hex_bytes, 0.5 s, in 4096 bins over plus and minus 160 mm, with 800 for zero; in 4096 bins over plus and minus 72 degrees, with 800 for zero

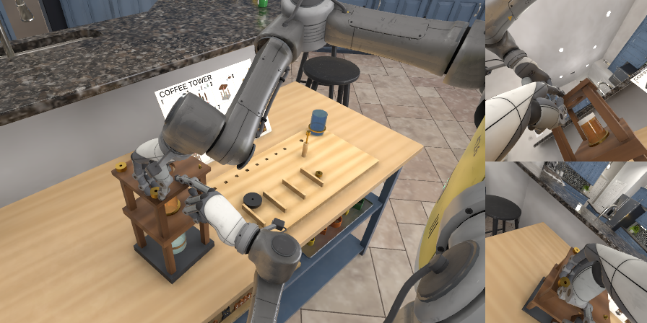R -164 514 501, 0 100 -2, -79 2 62, 14, tips 16 37 133, 25 68 135, 6 66 134, -11 43 66. L -106 585 523, -75 49 44, 43 87 -24, 0, tips 27 -85 102, 31 -119 131, 5 -44 70, -11 -40 63. Base. Camera 836, 2 65 76, 100 -2 0

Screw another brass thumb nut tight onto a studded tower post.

80E8078167F87FF9B2D107E46D986A81D8AF8377FE88B8378008008107FB800801800800800FFF800800800800800800800800800800800800800800800
